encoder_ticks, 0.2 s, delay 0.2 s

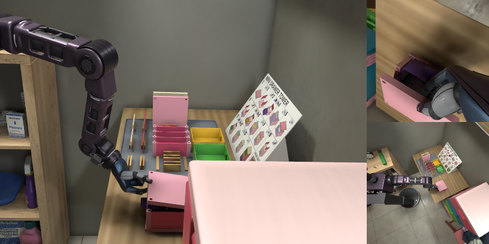R joints -1 90 -84 104 -2 -67 -10, 101 -610 878, 13 -99 -1, -4 0 -100, 7, tips 13 27 105, 20 46 105, 5 47 105, -8 36 47, -19 35 43. Torso joints 757. Base. Camera -769 -1034 1525, 85 32 -42, 37 -93 5
2036,3068,1092,3236,2027,1283,1938,7,13,27,105,20,46,105,5,47,105,-8,36,47,-19,35,43,757,0,0,2048

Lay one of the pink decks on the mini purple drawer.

2034,3057,1091,3225,2024,1281,1941,0,15,47,97,18,36,101,5,42,103,-8,36,46,-18,35,43,757,0,0,2048
